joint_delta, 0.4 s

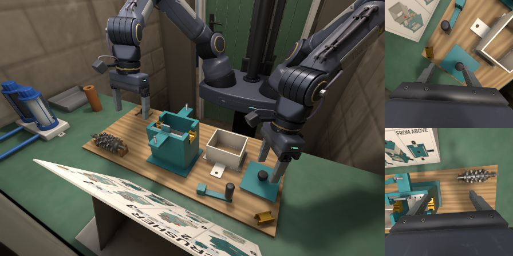R joints 19 35 29 82 -43 61 22, 579 -251 192, 23 1 -97, 0 -100 -1, 100. L joints 10 40 22 92 -45 50 -26, 553 176 118, 19 -4 -98, -85 -51 -15, 69. Torso joints 510. Camera 917 147 513, -68 -37 -63, -46 89 -2

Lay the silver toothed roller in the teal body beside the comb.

R613521485511486374406500 L538593566356468613147500
